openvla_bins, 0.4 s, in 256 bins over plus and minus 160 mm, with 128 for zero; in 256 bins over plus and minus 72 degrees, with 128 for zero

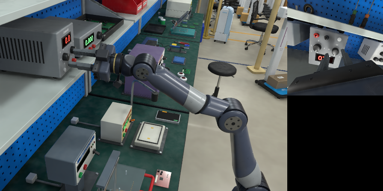R -219 -120 854, -99 -14 8, -16 86 -49, 40. Camera 1778, 8 -86 -51

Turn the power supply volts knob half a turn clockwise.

114 126 129 128 128 128 93
